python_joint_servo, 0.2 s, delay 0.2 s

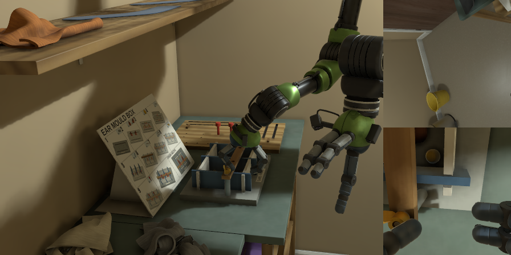R joints -22 10 74 -40 -58 -117, 567 -95 97, 8 -4 -100, -89 45 -9, 44, tips 0 -31 129, 12 30 131, -12 30 130. L joints 25 29 82 0 -105 0, 683 497 326, 66 30 -69, -63 -29 -72, 126, tips 0 75 145, 12 -74 147, -12 -74 147. Torso joints 809. Base. Camera 1127 1126 690, -30 -90 -31, -94 33 -5
right.servo_j([-0.391, 0.176, 1.285, -0.690, -1.008, -2.035])
right.gripper.move(0.044)
right.move_thumb(0.000, -0.031, 0.129)
right.move_index(0.012, 0.030, 0.131)
right.move_middle(-0.012, 0.030, 0.130)
left.servo_j([0.430, 0.509, 1.434, 0.000, -1.832, 0.004])
left.gripper.move(0.126)
left.move_thumb(0.000, 0.075, 0.145)
left.move_index(0.012, -0.074, 0.147)
left.move_middle(-0.012, -0.074, 0.147)
torso.move(0.809)
base.move(0.000, 0.000, 0.000)

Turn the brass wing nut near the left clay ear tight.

right.servo_j([-0.326, 0.224, 1.222, -0.631, -0.902, -2.166])
right.gripper.move(0.043)
right.move_thumb(0.000, -0.031, 0.130)
left.servo_j([0.429, 0.509, 1.435, 0.000, -1.832, 0.005])
base.move(0.000, 0.000, 0.001)
